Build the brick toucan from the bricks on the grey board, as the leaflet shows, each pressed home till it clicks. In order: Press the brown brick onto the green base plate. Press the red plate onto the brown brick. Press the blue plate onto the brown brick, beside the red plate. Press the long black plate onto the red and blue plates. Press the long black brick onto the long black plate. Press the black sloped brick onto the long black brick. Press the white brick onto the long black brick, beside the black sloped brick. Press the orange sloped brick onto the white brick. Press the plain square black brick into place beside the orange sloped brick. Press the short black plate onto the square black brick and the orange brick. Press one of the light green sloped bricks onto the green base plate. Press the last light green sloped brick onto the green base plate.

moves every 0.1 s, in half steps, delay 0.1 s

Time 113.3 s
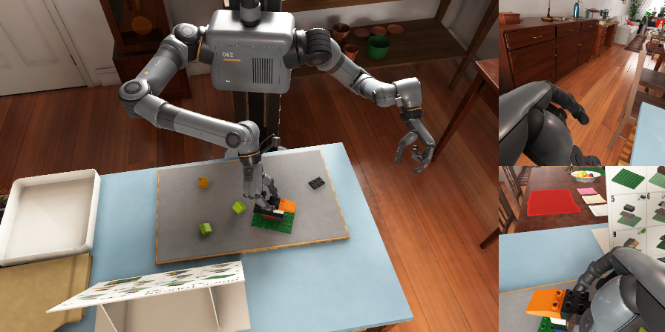C553 R510733391553584487462510408013t517526623i525567624m506545564r486543557e411681451 L614719413461574446419500559026t517483623i526424625m506456575r487460567e599734529

R499526498
R497528499
R499530498t503534487
hold
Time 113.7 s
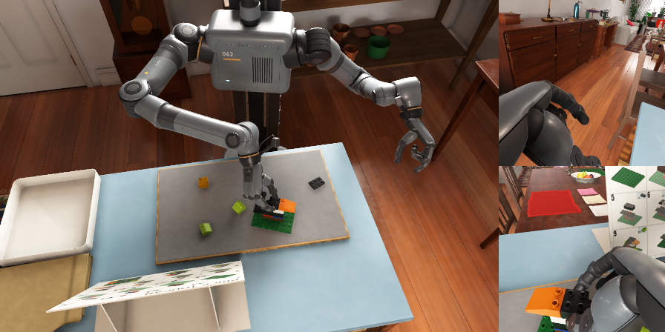C553 R510734391554583487462510408013t518527623i525567624m506545564r486543557e411682451 L614719414461574446419500559026t517483623i526424625m506456575r487460567e599734529

hold
R499514498t502518495i499483495
R497504499t501500500i500499500 L500502496
R499502498t500499500i500501500
R500500500t500499500i500502500
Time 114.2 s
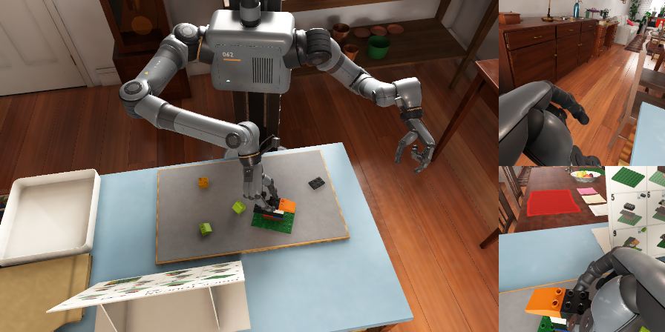C553 R510734391553584487462510408014t517525623i525567624m506545564r486543557e411682451 L614719413461574446419500559026t517483623i526424625m506456575r487460567e599734529

R500492500t500499500i500502500
R500482500t500498500i500502500
R500476500t500492500i500506500m500499504r500498504
R501476502t500493500m500500506r500497506
